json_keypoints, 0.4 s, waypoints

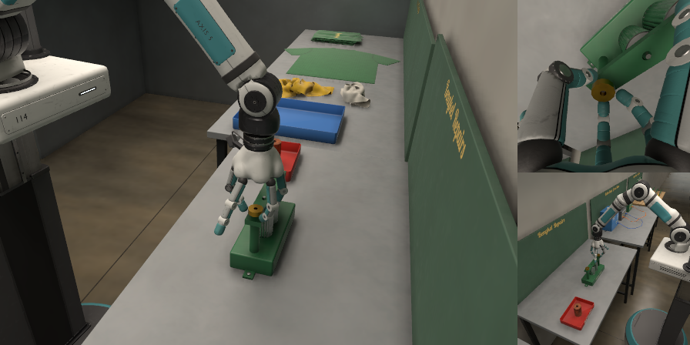R 620 95 157, 0 0 -100, 100 7 0, 37, tips 0 -26 146, 105 -34 136, 15 21 146, -16 21 147, -108 -35 133. Base. Camera 909 -592 676, -33 80 -50, 92 40 3
{"arm": {"points": [619.9, 94.8, 277.0, 591.2, 93.0, 157.1, 647.8, 96.8, 157.0], "thumb": [0.0, -26.5, 146.1], "index": [104.8, -34.0, 135.7], "middle": [14.9, 21.4, 146.0], "ring": [-15.7, 21.4, 146.6], "little": [-108.3, -35.3, 133.2]}, "base": [0.0, 0.0, 0.000]}

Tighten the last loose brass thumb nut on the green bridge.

{"arm": {"points": [619.6, 95.0, 277.1, 601.9, 71.7, 157.2, 636.5, 117.3, 156.9], "thumb": [0.0, -25.8, 146.1], "index": [113.4, -36.8, 129.1], "middle": [15.5, 21.4, 146.5], "ring": [-15.2, 20.9, 146.7], "little": [-112.8, -36.8, 128.2]}, "base": [-0.6, -0.8, 0.000]}
